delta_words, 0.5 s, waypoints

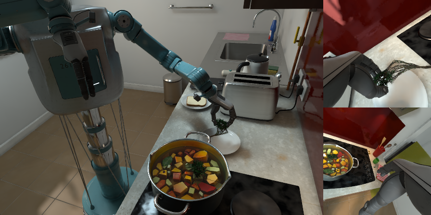R -220 257 525, 0 100 0, 42 0 -91, 96, tips 15 -12 123, 21 106 124, 4 106 125. L 223 588 743, -1 99 -14, -98 2 20, 35, tips 16 -20 124, 21 -69 126, 4 -70 125. Camera 694, -4 55 83, 100 7 0

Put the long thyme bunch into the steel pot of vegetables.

R right 0 L left 17 up 103 near 20 tipaway 1 ccw 4 tipright 1 close 15t500495499i500503500m500502500
